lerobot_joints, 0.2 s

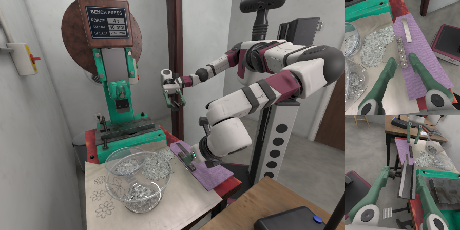R joints 64 -14 30 -118 90 -91, 431 202 140, -41 76 -50, 88 47 0, 60. L joints -25 90 85 140 -56 -88, 321 500 56, 42 -53 -74, -78 -62 0, 31. Torso joints 656. Camera 291 914 393, 20 -89 -40, -98 -21 -4
{"right_j1.pos": 63.5, "right_j2.pos": -14.0, "right_j3.pos": 29.9, "right_j4.pos": -118.1, "right_j5.pos": 89.7, "right_j6.pos": -91.3, "right_grip.pos": 60, "left_j1.pos": -24.5, "left_j2.pos": 90.0, "left_j3.pos": 85.5, "left_j4.pos": 140.4, "left_j5.pos": -56.0, "left_j6.pos": -87.7, "left_grip.pos": 31, "t1.pos": 655.9}

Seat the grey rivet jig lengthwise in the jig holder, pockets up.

{"right_j1.pos": 63.1, "right_j2.pos": -14.0, "right_j3.pos": 30.9, "right_j4.pos": -118.2, "right_j5.pos": 90.1, "right_j6.pos": -90.9, "right_grip.pos": 47, "left_j1.pos": -24.8, "left_j2.pos": 90.2, "left_j3.pos": 85.6, "left_j4.pos": 140.7, "left_j5.pos": -55.8, "left_j6.pos": -87.9, "left_grip.pos": 31, "t1.pos": 656.0}
